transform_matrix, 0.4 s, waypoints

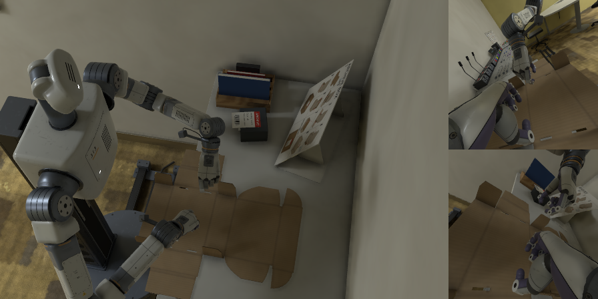R 357 -40 68, 0 0 -100, 32 95 0, 25, tips 16 19 106, 17 75 107, 6 43 75, -10 40 66, -21 39 60. L 393 121 124, -9 -16 -98, -17 97 -15, 25, tips 16 -19 107, 16 -74 107, 6 -43 74, -10 -40 66, -21 -39 60. Camera 686 -720 1793, -13 51 -85, 98 20 -3
right matrix: -0.948 0.318 -0.004 0.357 0.318 0.948 0.001 -0.040 0.004 0.000 -1.000 0.068; gripper: 0.025; thumb: 0.016 0.019 0.106; index: 0.017 0.075 0.107; middle: 0.006 0.043 0.075; ring: -0.010 0.040 0.066; little: -0.021 0.039 0.060
left matrix: -0.982 -0.167 -0.086 0.393 -0.151 0.975 -0.164 0.121 0.111 -0.148 -0.983 0.124; gripper: 0.025; thumb: 0.016 -0.019 0.107; index: 0.016 -0.074 0.107; middle: 0.006 -0.043 0.074; ring: -0.010 -0.040 0.066; little: -0.021 -0.039 0.060

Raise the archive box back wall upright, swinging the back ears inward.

right matrix: -0.948 0.319 -0.002 0.357 0.319 0.948 -0.003 -0.041 0.001 -0.004 -1.000 0.068; index: 0.016 0.075 0.108; ring: -0.010 0.040 0.067
left matrix: -0.985 -0.128 -0.117 0.395 -0.109 0.982 -0.154 0.135 0.134 -0.139 -0.981 0.138; thumb: 0.017 -0.019 0.107; little: -0.022 -0.039 0.060
